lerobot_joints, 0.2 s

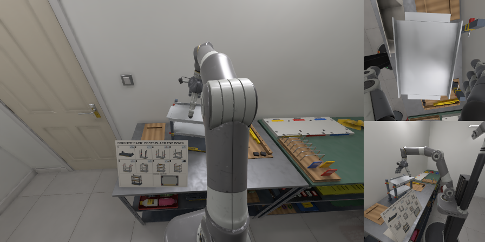R joints -1 20 -17 74 -19 104 -25, 625 -66 407, 5 13 -99, 92 -39 0, 152, tips 0 -114 160, 30 113 163, 0 112 163, -30 112 163. Torso joints 785. Base. Camera 23 138 805, 75 -17 -64, -22 -97 0
{"j1.pos": -1.5, "j2.pos": 19.8, "j3.pos": -16.6, "j4.pos": 73.9, "j5.pos": -19.1, "j6.pos": 103.9, "j7.pos": -24.7, "grip.pos": 100, "thumb_x.pos": 0.0, "thumb_y.pos": -114.4, "thumb_z.pos": 160.3, "index_x.pos": 30.3, "index_y.pos": 112.7, "index_z.pos": 163.4, "middle_x.pos": 0.0, "middle_y.pos": 112.2, "middle_z.pos": 163.2, "ring_x.pos": -30.3, "ring_y.pos": 112.1, "ring_z.pos": 163.4, "t1.pos": 785.3, "forward.pos": 0.0, "left.pos": 0.0, "turn_left.pos": 0.0}

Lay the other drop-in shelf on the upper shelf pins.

{"j1.pos": -1.4, "j2.pos": 20.0, "j3.pos": -16.5, "j4.pos": 74.5, "j5.pos": -18.6, "j6.pos": 102.9, "j7.pos": -24.7, "grip.pos": 100, "thumb_x.pos": 0.0, "thumb_y.pos": -114.9, "thumb_z.pos": 161.0, "index_x.pos": 30.3, "index_y.pos": 112.6, "index_z.pos": 163.4, "middle_x.pos": 0.0, "middle_y.pos": 113.1, "middle_z.pos": 163.5, "ring_x.pos": -30.3, "ring_y.pos": 111.6, "ring_z.pos": 164.0, "t1.pos": 785.2, "forward.pos": 0.0, "left.pos": 0.0, "turn_left.pos": 0.0}
